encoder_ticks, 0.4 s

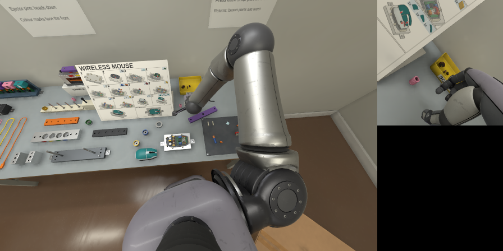R joints 117 17 14 111 24 42 -31, 516 -160 66, 11 -2 -99, 97 -20 11, 20, tips 13 16 104, 13 61 105, 5 36 62, -8 34 55. Torso joints 817. Base. Head -20 64. Camera 110 -23 684, 42 -15 -90, -34 -94 0
3375,2246,2206,3308,2326,2528,1693,20,13,16,104,13,61,105,5,36,62,-8,34,55,817,0,0,2048,1823,2771

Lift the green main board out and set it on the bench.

3377,2210,2278,3528,2384,2723,1766,21,13,16,104,13,63,105,5,36,62,-8,34,56,818,0,0,2048,1823,2771
